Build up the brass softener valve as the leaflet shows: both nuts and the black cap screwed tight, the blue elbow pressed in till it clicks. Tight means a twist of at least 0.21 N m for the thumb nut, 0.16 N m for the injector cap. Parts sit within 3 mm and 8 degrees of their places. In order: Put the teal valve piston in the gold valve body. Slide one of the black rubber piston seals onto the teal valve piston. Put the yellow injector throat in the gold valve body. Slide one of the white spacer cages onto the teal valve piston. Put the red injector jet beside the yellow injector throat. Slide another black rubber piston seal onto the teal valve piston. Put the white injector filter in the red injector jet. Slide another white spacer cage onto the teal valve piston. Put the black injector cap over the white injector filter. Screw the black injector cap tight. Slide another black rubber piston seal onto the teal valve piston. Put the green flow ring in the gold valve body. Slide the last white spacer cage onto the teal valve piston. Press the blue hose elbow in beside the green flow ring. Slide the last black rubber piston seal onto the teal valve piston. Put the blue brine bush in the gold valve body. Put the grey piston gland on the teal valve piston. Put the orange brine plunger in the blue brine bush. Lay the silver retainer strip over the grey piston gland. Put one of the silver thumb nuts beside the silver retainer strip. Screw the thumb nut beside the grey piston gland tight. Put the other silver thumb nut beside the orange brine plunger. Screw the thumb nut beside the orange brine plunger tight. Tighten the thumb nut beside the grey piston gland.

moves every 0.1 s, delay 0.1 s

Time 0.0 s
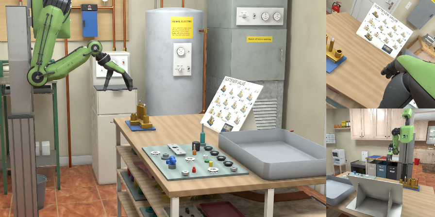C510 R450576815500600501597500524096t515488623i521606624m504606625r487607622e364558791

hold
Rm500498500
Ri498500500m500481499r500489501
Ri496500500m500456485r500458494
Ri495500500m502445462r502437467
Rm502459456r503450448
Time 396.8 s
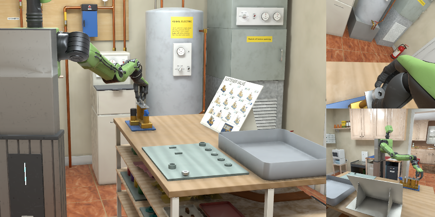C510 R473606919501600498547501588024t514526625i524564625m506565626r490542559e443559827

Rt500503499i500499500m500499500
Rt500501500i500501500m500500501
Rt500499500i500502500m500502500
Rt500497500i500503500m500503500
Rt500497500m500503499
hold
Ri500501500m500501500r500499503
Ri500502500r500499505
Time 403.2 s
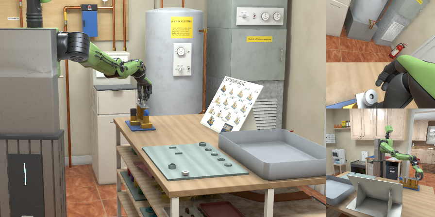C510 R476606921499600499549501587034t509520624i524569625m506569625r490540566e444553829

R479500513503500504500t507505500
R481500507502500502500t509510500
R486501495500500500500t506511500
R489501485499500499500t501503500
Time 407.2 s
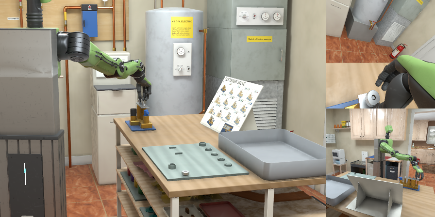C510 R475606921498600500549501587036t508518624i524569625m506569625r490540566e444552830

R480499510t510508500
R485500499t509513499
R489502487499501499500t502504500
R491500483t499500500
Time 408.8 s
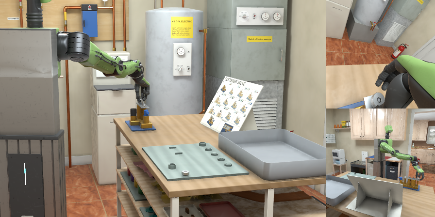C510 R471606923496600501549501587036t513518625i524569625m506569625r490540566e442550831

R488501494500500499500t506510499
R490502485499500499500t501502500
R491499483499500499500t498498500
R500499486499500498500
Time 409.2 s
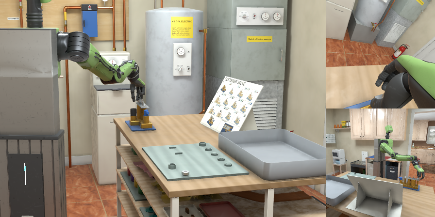C510 R467606920497600501549501587027t517527624i524569625m506569625r490540566e441560827

R513501490498500497500
R521502493497500497500m499495499
R521501494498501498500m499492499
R519500501m499491498
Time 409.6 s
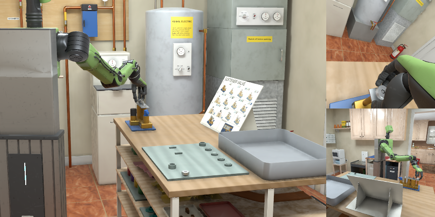C510 R472606917501600499549500587032t515525624i524571626m506572626r490540566e443564824

R521500510
R512499513501500501500m499500500
R495500509501500502500m500502501
R483500509502500503500t501503500
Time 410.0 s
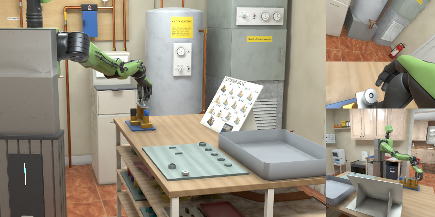C510 R477607920500600499549501587033t511521624i524569625m506568625r490540566e444553829

R480500513503500504500t505505500
R480499512503500503500t508507500m500501500
R484499503501500501500t509512500
R489502491499500499500
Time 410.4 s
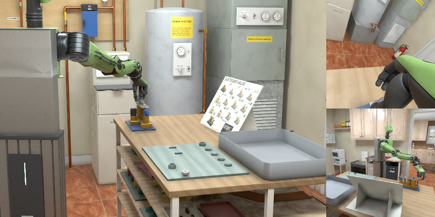C510 R469606924496600502549500587031t515523624i524569625m506569625r490540566e442550831

R490501485t500501500
R492499484500500499500t498498500
R503499487499500498500
R516501491497500497500
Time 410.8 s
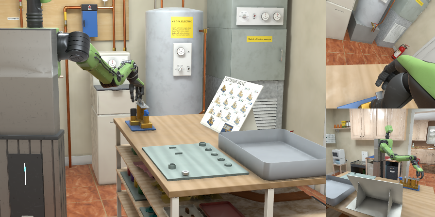C510 R466606918498600501549500587030t516526624i524569625m506573626r490540566e441564825

R522501493497500497500m499495499
R521501495498501498500m499492498
R519500503m499491498
R520500511500500500500m500496499
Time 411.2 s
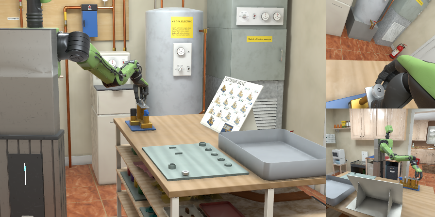C510 R475607917501600498549501587029t516525624i524570626m506568625r490540566e444561825

R508499513501500501500m500501500
R492500509502500502500
R483499510502500503500
R480500514503500505500
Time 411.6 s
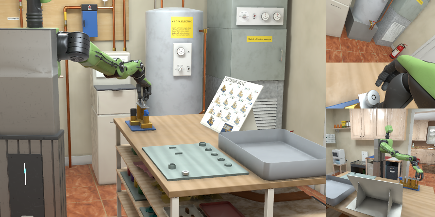C510 R475607921498600500549501587036t508518625i524569625m506569625r490540566e444552830

R480499511t509508499
R484499500501500500500t509513499
R489503488t503506499
R491501484500500499500t499500500
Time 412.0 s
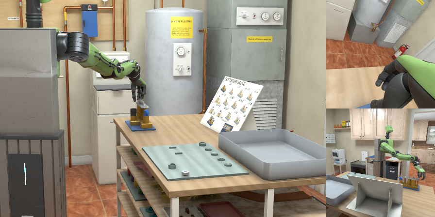C510 R468607922497600501549500587027t517526624i524569625m506569625r490540566e441559828

R494499485499500499500
R505499488498500498500
R517500491497500497500
R522501493498500497500t499499500m499494499
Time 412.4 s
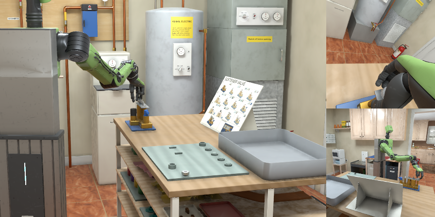C510 R469606918500600500548500588032t516525624i524569625m507576626r490540566e442565824

R521501496499501498500m499491498
R520501505m499492498
R519500512500500501500m500498499
R505499512501500502500m500501501
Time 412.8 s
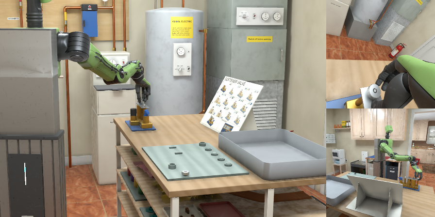C510 R477607919501600499549501587029t515524624i524569625m506567624r490540566e445555828

R489499509502500502500m500502501
R481499510502500503500
R480499513503500504500t507505500
R487499507502500502500t510509500
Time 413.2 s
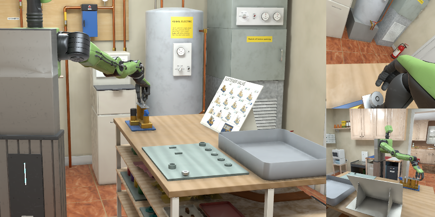C510 R472607923496600501549501587038t510516625i524569625m506569625r490540566e442550831

R498500495499500498500t509513500
R506502484498500497500t503506500
R507500485499500497500t499500500
Rt496498500
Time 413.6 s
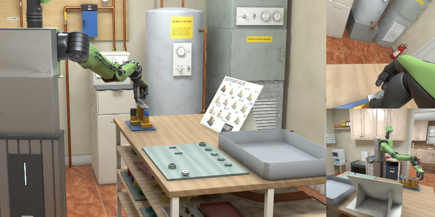C510 R473607919500600500549500587028t519526625i524569625m506569625r490540566e443560826

Rt496498500
hold
hold
hold
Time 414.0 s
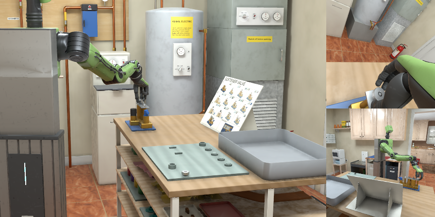C510 R473607919500600499549500587029t515524625i524569625m506569625r490540566e443561826

hold
R500500499
hold
hold
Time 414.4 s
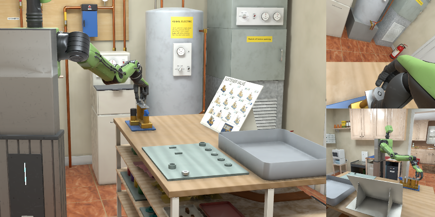C510 R473607919500600499549500587029t515524625i524569625m506569625r490540566e443561826

hold
R492499504501500502500
R485498507501500503500
R482498501501500502500
R486500492
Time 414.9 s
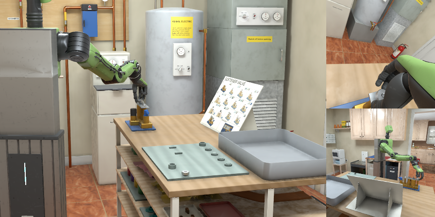C510 R469606920498600500549501587029t515525625i524569625m506569625r490540566e441562826

R501501489499500499500
R516500490498500497500
R518500489497500497500m499494498
R515501489498500497500m499491498
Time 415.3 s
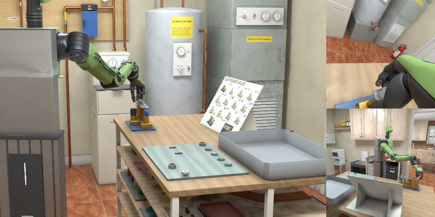C510 R470606917501600500548500587033t515524625i524569625m507577627r490540566e443565824

R515501498499501499500m499489497
R517501508m499490497
R518499514500500501500i499494499m500496499
R506499513501500502500i500498500m500502501
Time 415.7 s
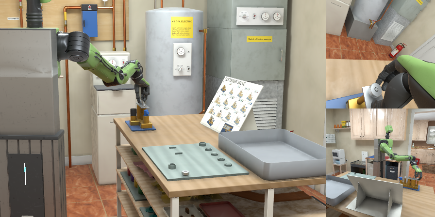C510 R475607917501600498549501587029t515524625i524570626m506566624r490540566e444561826

R490499509502500502500i501500500m500504501
R481500510503500503500i500501500m500503501
R480500514503500504500t507505499
R486499508502500502500t510508499
